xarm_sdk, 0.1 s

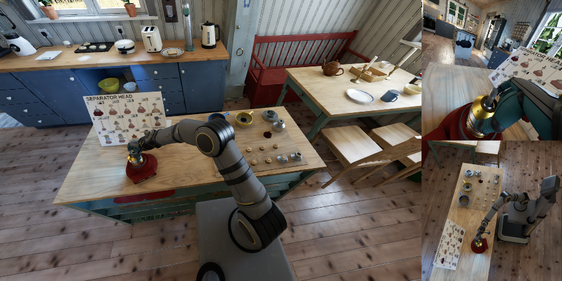R 442 475 122, -18 40 -90, 74 66 15, 35, tips 13 6 104, 13 71 105, 5 36 60. Base. Head -8 52. Camera 14 149 724, 61 -9 -79, -15 -99 0
arm.set_servo_cartesian([442.1, 474.7, 122.3, 170.5, -24.6, 136.0])
arm.set_gripper_position(370)
arm.move_thumb(13.1, 6.1, 104.1)
arm.move_index(12.6, 71.2, 105.2)
arm.move_middle(5.2, 36.5, 60.2)
base.move(0.0, 0.0, 0.0)
head.move(-8.5, 52.0)

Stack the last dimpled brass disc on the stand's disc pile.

arm.set_servo_cartesian([441.5, 475.3, 116.5, 173.6, -25.0, 134.6])
arm.set_gripper_position(333)
arm.move_thumb(13.2, 8.5, 104.1)
arm.move_index(12.8, 68.9, 105.2)
arm.move_middle(5.2, 36.4, 60.0)
